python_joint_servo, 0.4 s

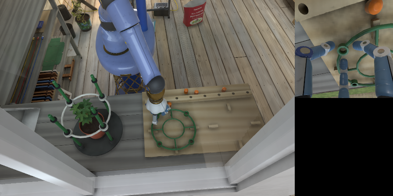R joints -16 39 11 106 -11 36 -12, 477 188 38, 0 0 -100, 70 71 0, 42, tips 0 -29 147, 25 14 147, -25 14 147. Torso joints 578. Base. Camera 918 180 887, -54 -3 -84, 5 100 -7
arm.servo_j([-0.280, 0.675, 0.184, 1.847, -0.193, 0.632, -0.209])
arm.gripper.move(0.042)
arm.move_thumb(0.000, -0.029, 0.147)
arm.move_index(0.025, 0.014, 0.147)
arm.move_middle(-0.025, 0.014, 0.147)
torso.move(0.578)
base.move(0.000, 0.000, 0.000)

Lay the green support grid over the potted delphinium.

arm.servo_j([-0.282, 0.692, 0.179, 1.847, -0.198, 0.615, -0.206])
